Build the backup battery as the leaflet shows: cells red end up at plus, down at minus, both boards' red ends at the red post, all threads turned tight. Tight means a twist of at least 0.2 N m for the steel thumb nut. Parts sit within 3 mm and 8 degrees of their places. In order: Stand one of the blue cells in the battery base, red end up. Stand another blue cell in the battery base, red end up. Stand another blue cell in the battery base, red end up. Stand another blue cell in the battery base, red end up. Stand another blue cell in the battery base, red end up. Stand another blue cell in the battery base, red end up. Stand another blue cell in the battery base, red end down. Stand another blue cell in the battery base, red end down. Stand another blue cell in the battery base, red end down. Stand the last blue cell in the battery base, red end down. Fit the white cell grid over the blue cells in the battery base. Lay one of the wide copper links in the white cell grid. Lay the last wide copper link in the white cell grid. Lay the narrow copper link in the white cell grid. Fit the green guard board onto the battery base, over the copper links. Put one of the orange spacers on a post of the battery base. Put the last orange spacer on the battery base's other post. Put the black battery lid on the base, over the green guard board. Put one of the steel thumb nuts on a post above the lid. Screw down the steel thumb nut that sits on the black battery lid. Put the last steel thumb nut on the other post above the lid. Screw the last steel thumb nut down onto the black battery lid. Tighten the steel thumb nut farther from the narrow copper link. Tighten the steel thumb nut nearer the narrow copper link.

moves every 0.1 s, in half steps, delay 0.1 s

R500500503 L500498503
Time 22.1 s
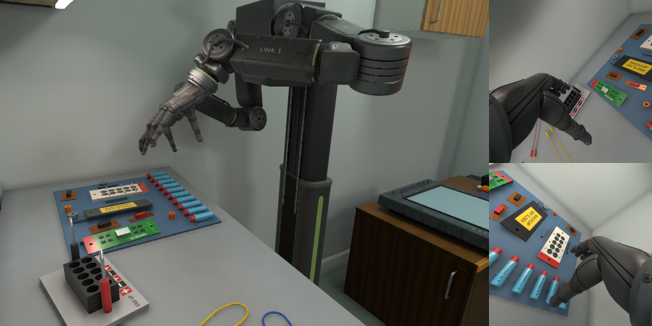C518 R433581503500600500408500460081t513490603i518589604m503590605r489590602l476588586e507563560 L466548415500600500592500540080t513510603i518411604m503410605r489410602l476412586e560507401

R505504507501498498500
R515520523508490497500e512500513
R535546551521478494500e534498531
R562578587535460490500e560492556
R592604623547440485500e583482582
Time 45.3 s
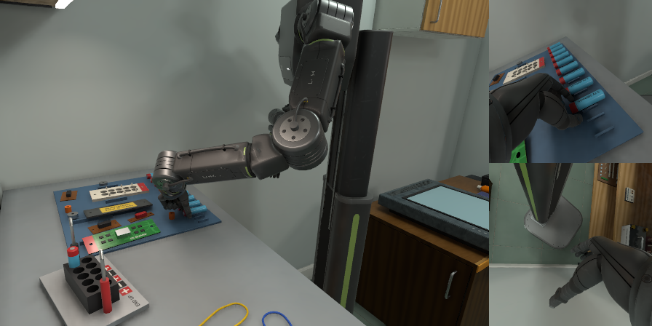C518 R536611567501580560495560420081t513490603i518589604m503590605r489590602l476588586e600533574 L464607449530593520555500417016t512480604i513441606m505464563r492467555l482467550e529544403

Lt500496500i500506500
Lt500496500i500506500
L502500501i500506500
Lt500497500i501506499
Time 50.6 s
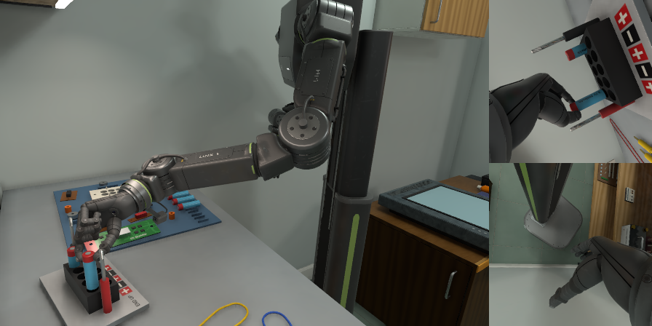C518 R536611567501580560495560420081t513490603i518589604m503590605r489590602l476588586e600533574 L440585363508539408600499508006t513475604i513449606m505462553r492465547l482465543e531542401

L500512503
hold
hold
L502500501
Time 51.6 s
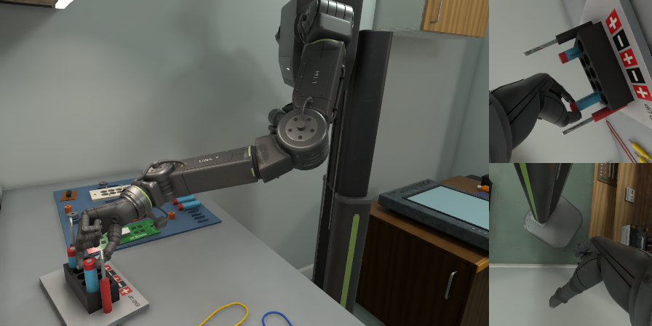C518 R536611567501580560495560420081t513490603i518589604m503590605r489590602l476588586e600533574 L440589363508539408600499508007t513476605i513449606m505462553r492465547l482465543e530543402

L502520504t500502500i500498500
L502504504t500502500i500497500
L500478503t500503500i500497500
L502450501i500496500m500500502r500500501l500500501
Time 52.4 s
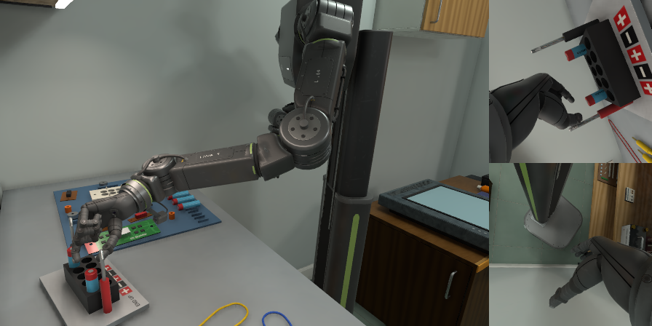C518 R535611567501580560495560420081t513490603i518589604m503590605r489590602l476588586e600533574 L441585363508540408600499508013t513479604i513442606m505464555r492465548l482466545e532542400

L510420543521514500500m500500502r500500502
L515446560530518499500m500500502l500500501
L518472571537522497500m500499503r500500502l500500501
L519484577539524497500m500500502r500501503l501501502
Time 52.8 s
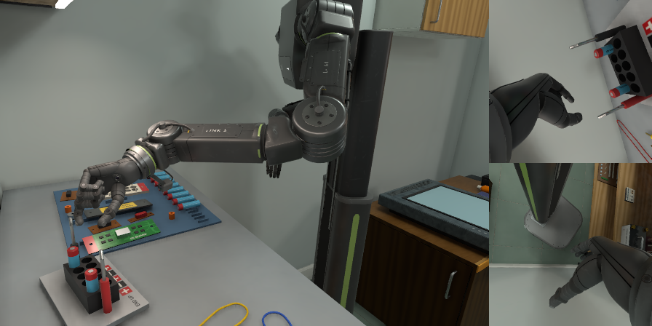C518 R536611567501580560495560420081t513490603i518589604m503590605r489590602l476588586e599533574 L442570368502548412600499502012t513478605i513443605m505464560r492466553l482466548e536536393

L519492579542526497500m500499501
L519496579542526497500
L517500578542526494500
L517502578542526491500
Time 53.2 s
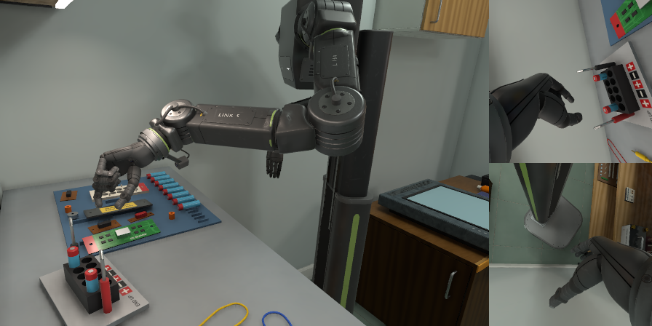C518 R536611567501580560495560420081t513490603i518589604m503590605r489590602l476588586e599533574 L444569381491566425599499487012t513478605i513443605m505464562r492467556l482467550e542531389

L517504578540526490500
L517508578542526488500
L516510577542526488500
L516514577541524485500
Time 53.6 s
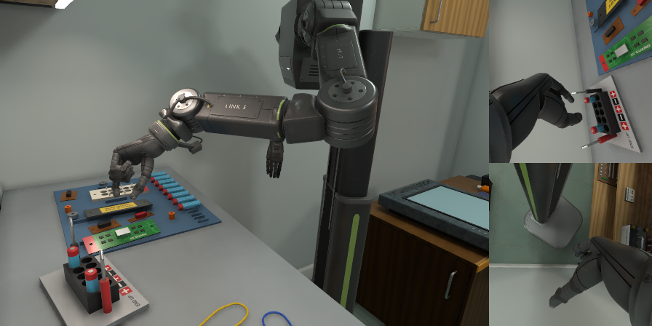C518 R536611567501580560495560420081t513490603i518589604m503590605r489590602l476588586e599533574 L446570392486579441597498475012t513478605i513443605m505463562r492467556l482467550e544526386

L516518577541524485500
L516522577540524484500
L513526577538526483500
L513528577540526481500
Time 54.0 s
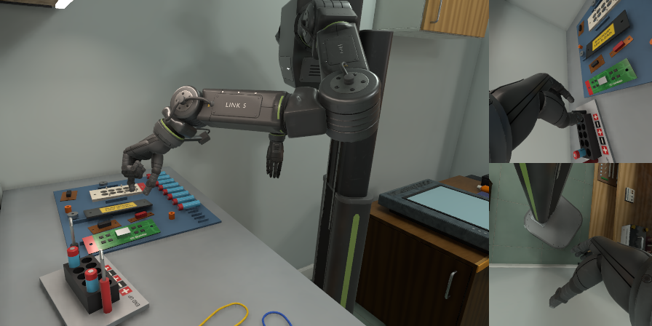C518 R536611567501580560495560420081t513490603i518589604m503590605r489590602l476588586e600533574 L449573406486592464591498460012t513478605i513443605m505463562r492467556l482467550e544523384

L513530577538526480500
L513530577538526477500
L512532579535526477500
L512532579535524477500
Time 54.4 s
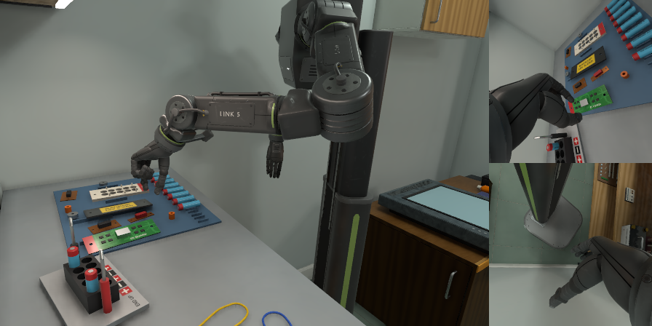C518 R536611567501580560495560420081t513490603i518589604m503590605r489590602l476588586e600533574 L451578419493599485584498446012t513478605i513443605m505463562r492467556l482467550e541524385

L512532579535524475500
L512532579533524473500
L512532579533526473500
L512532581532526472500
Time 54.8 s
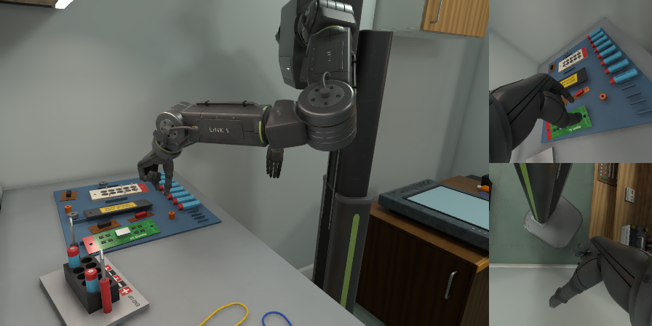C518 R536611567501580560495560420081t513490603i518589604m503590605r489590602l476588586e600533574 L453583431504600502577499437012t513478605i513443605m505463562r492467556l482467550e536530389

L512532581530526471500
L512532581529526469500
L512536579526526470500
L512542576525524471500
